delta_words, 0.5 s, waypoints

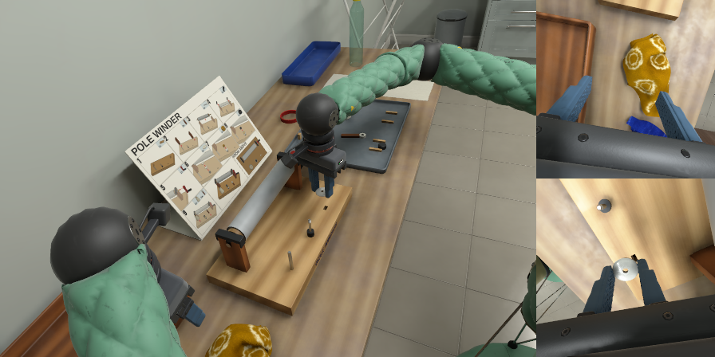R 51 608 681, 1 100 0, -73 1 68, 30. L -208 475 308, 2 96 28, 88 12 -47, 82. Base. Camera 732, -9 63 77, 99 13 0

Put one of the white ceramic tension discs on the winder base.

R left 39 down 7 near 64 tipaway 0 close 10 L right 0 B500500500
